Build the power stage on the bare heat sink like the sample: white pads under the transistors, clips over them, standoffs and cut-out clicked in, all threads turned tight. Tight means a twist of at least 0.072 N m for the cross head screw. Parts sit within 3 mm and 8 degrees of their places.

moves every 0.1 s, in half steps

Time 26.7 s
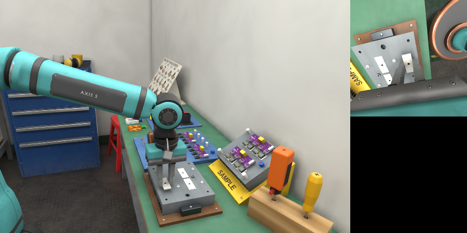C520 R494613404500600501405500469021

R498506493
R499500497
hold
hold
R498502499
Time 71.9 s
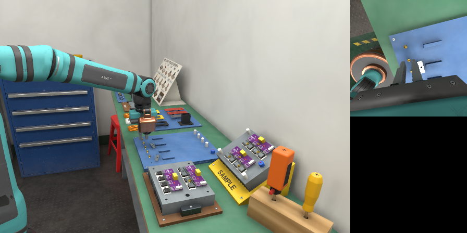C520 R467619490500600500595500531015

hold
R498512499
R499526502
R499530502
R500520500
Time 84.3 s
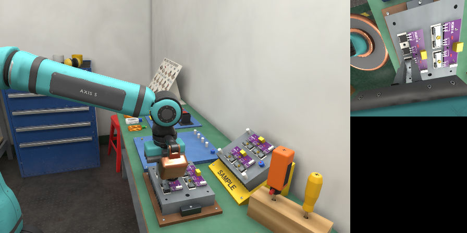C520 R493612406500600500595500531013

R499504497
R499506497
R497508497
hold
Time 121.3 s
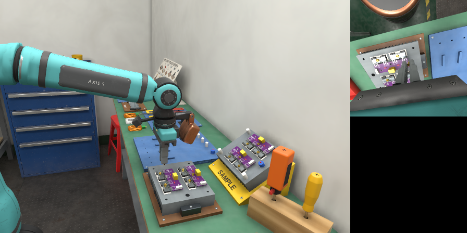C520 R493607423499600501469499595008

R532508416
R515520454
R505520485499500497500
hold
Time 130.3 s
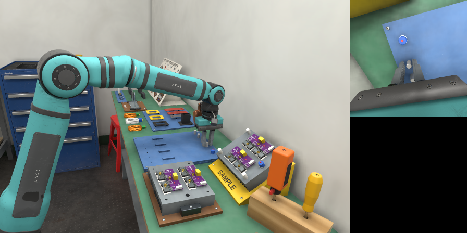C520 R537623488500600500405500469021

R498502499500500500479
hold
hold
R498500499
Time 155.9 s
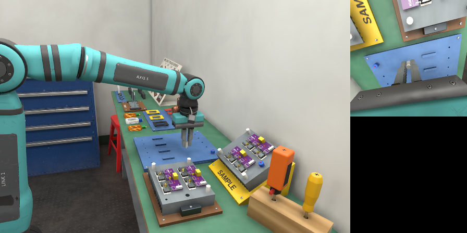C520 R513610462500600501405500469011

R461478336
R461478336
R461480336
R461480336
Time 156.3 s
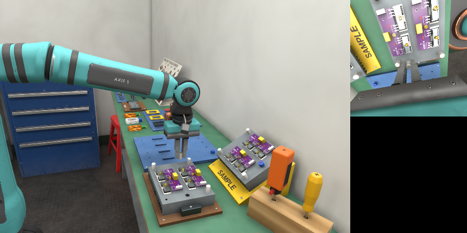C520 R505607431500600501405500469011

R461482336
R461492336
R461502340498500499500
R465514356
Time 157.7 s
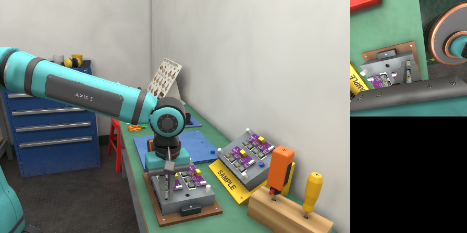C520 R496612390500600500405500469011

R498518499
R498520499
R498518499
R498518499
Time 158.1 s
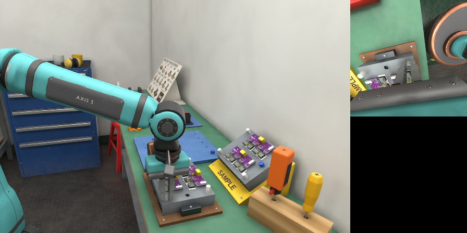C520 R496615390500600500405500469011

R498522499
R498524499
R498516499
R498506499
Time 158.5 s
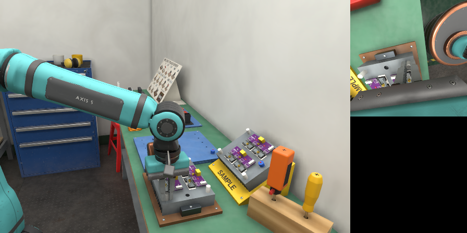C520 R496615390500600500405500469011

R498500499
R498496499
hold
R498494499
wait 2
R498494499500500500510
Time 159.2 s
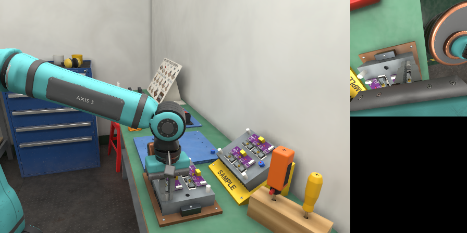C520 R496615390500600500405500469011

R498494499500500500509
hold
hold
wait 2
R498470499
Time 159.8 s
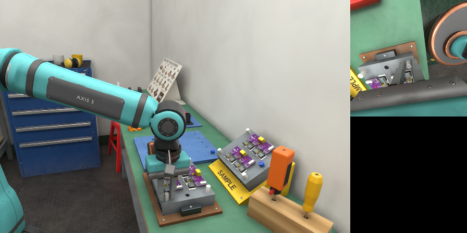C520 R496615390500600500405500469020

R501444504
R515438532
R534456570500500500504
R557480609
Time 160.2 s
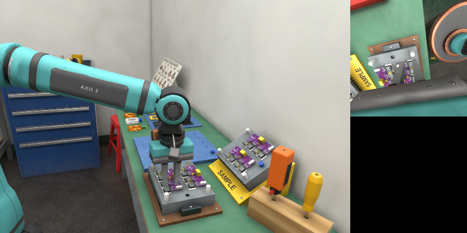C520 R500606397500600500405500469025

R572494635
R578504647
R581506652
R582508655
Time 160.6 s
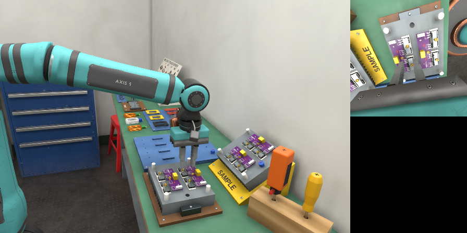C520 R513606422499600499405499469024

R582506655503500499500
R582508657
R580510654
R581516654
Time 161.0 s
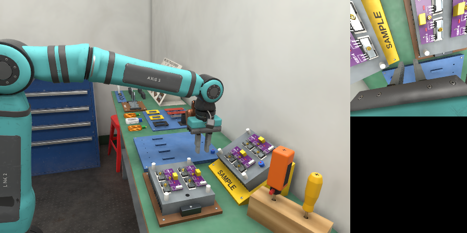C520 R526608445500600499405499469024

R580522650
R572532637
R558538613
R535542572
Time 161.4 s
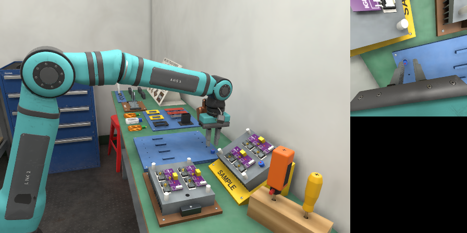C520 R540614471499600499405499469024

R516538535
R503526509
hold
hold
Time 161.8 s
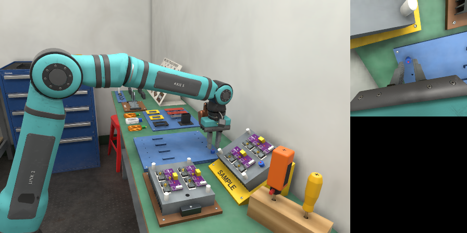C520 R541618473500600500405500469024

hold
hold
R498514499
R498530499
R498534499
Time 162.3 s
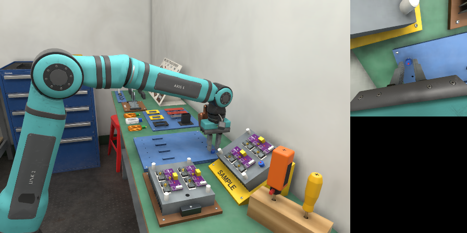C520 R541622473500600500405500469024

R498522499
hold
R498500499500500500476
hold
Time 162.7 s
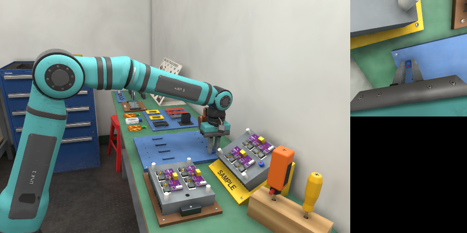C520 R541624473500600500405500469016

hold
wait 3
R498476499
R496452494
R489428475
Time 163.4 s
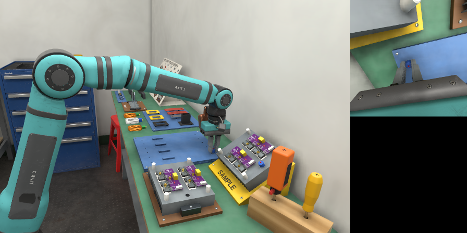C520 R541621473500600500405500469015

R479418449
R466414416
R454414388
R446432367
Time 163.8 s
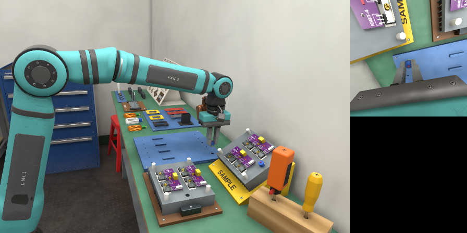C520 R537607461500600500405500469015

R442456355
R440484348
R439502346
R437510345498500499500
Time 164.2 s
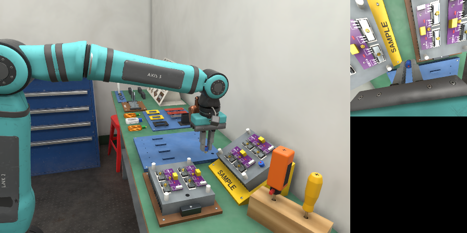C520 R527602436500600501405500469015

R437512345
R437512345
R440514348
R447522365
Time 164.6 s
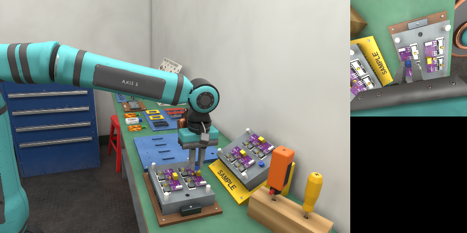C520 R517605410500600501405500469015

R456530391
R472536430
R486534466
R495524490
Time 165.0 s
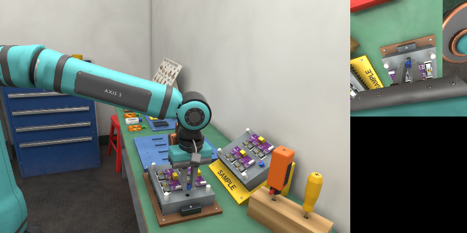C520 R511611396500600500405500469015

hold
hold
hold
R496504499
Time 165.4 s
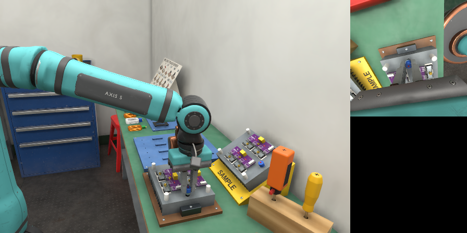C520 R511612395500600500405500469015

R496510499
R498516499
R498518499
R498520499
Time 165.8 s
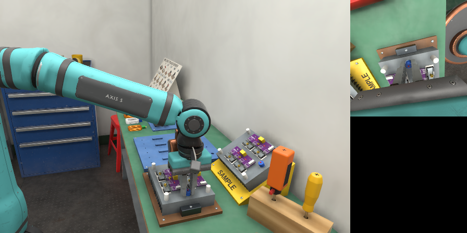C520 R511615395500600500405500469015

R498518499
R498520499
R498524499
R498516499
R498506499
R498500499
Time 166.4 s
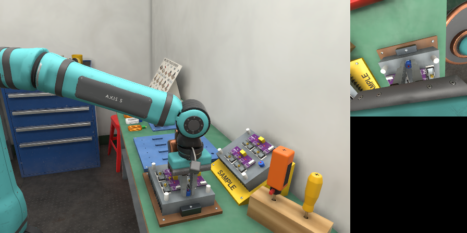C520 R511615395500600500405500469015

R496496499
R496494499
hold
hold
R498494499500500500510
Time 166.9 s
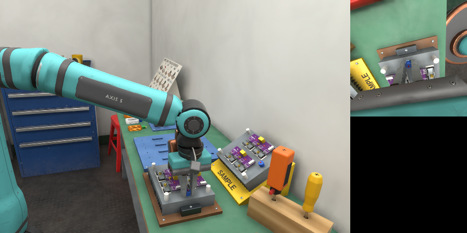C520 R511615395500600500405500469016

R498494499500500500509
hold
hold
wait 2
R496478499
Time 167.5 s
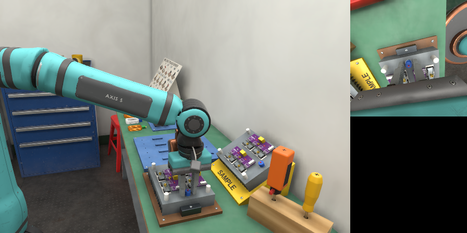C520 R511615395500600500405500469024

R501458498
R523434495500494500500
R551422491500488500500
R588408489500480500500
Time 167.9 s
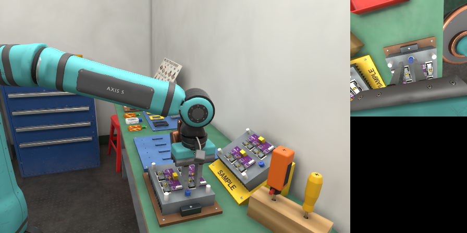C520 R513607395500600500405500467024

R610400484500476500538
R622394483500472500500
R628392481500472500500
R629390482500472500500
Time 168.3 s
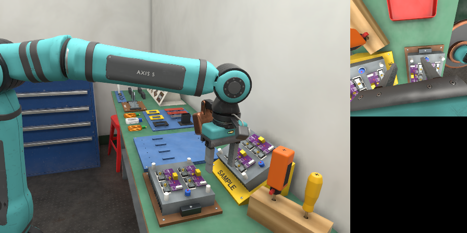C520 R532591393500600500411500454063

R629390481500472500500
R628390480500472500500
R626394482501472498500
R616406485500474497500
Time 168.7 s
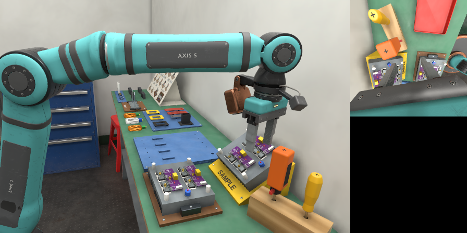C520 R557570389499600500421500439062

R599426486498478499500
R566462490498484499500
R535496494
R510510498
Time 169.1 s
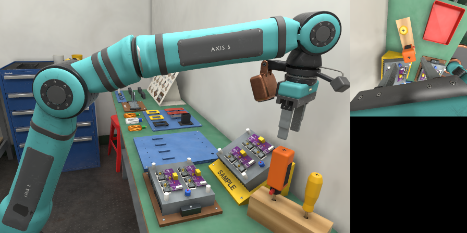C520 R571562387500600500428500431062

hold
hold
hold
hold
R496508499
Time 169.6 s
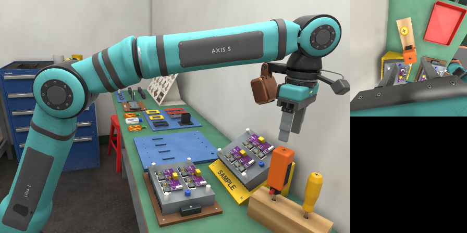C520 R571563387500600500428500431062

R494522497500502500500
R493540499500504500500
R490556499
R493572499
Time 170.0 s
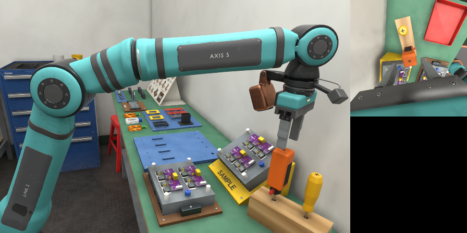C520 R570569387500600500427500432062

R493584499500502500500
R497588500
R497584500
R497564500
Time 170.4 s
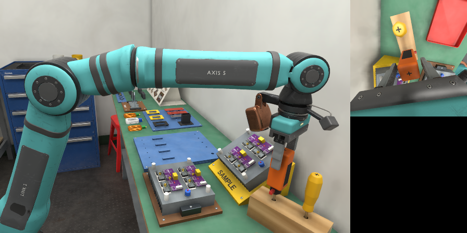C520 R570584387500600500426500432062

R496544499
hold
R496506499501500499467
R499498499
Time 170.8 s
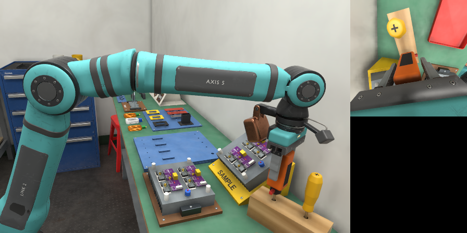C520 R570590387500600500426500432054

hold
R499496499500500500500
hold
hold
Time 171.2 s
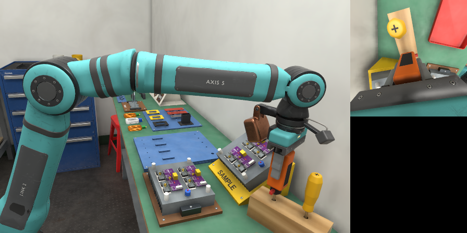C520 R570590387500600500426500432042

R497486500
R497472500
R497442500
R496416499
